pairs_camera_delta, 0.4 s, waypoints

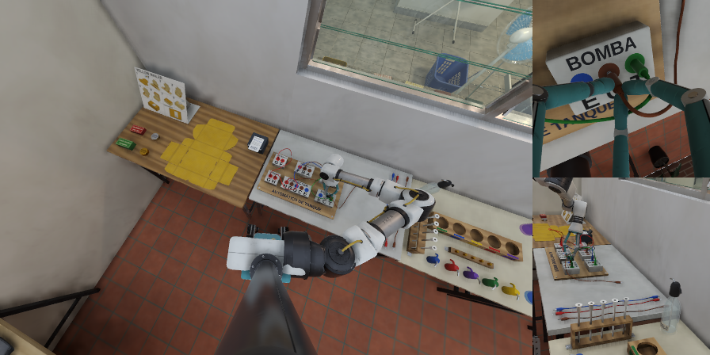R 385 115 1149, 15 65 75, 35 67 -65, 6, tips 0 -15 201, 6 3 200, -6 3 200. Base. Camera 1207, -1 -36 -93

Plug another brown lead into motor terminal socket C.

position x=+0 y=+0 z=+2 rotation rx=+4.5 ry=-1.7 rz=+0.6 grip=-6 thumb thumb_x=+0 thumb_y=+6 thumb_z=-2 index index_x=-3 index_y=-6 index_z=-2 middle middle_x=+2 middle_y=-3 middle_z=-1
